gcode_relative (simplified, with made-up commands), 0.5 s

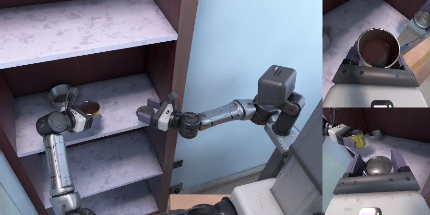R 486 304 111, 64 77 0, 77 -64 0, 70. L 523 508 94, 53 -70 -47, -79 -61 1, 70. Base. Camera -239 496 915, 65 -23 -73, -27 -96 5

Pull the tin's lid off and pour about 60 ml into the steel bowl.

T1 G91 G1 X39.4 Y-9.7 Z-38.7 A0.1 B0.0 C-25.1 S59.5
T2 G91 G1 X67.3 Y67.1 Z5.3 A6.3 B1.4 C16.6 S60.0
